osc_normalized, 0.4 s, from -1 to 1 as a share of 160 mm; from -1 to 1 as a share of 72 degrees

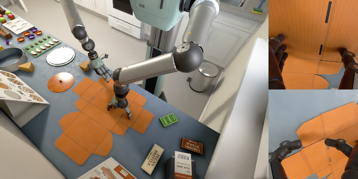R 403 -168 900, 5 34 -94, 11 93 35, 46, tips 0 -33 129, 23 101 131, 0 31 131, -23 101 130. L 533 95 880, 11 -1 -99, -8 100 -2, 119, tips 0 69 145, 23 -68 146, 0 -67 147, -23 -67 147. Base. Camera 818 382 1672, -48 -32 -81, -59 81 3

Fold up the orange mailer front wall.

[0.006, -0.061, -0.193, -0.135, 0.017, 0.038, 0.27, 0.000, 0.000, 0.000, 0.000, 0.000, 0.000, 0.000, 0.000, 0.000, 0.000, 0.000, 0.000, 0.002, 0.003, -0.002, 0.000, 0.000, 0.000, -0.65, 0.000, 0.000, 0.000, 0.000, 0.000, 0.000, 0.000, 0.000, 0.000, 0.000, 0.000, 0.000, 0.000, 0.000, 0.000]
